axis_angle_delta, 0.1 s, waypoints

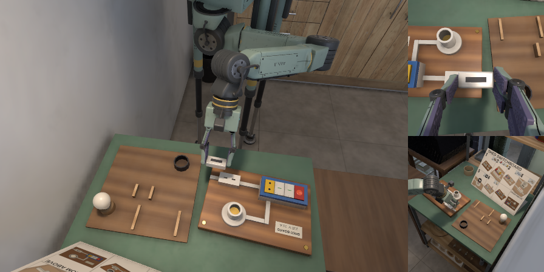R 626 229 908, 46 13 -88, 28 -96 1, 55. Base. Camera 947 376 1476, -52 -30 -80, -49 87 -1

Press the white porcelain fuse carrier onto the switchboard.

position: -2.0 2.4 -0.7; rotation: 0.66 0.41 -0.63 0.8; gripper: 4.6
base: -0.1 0.0 0.0
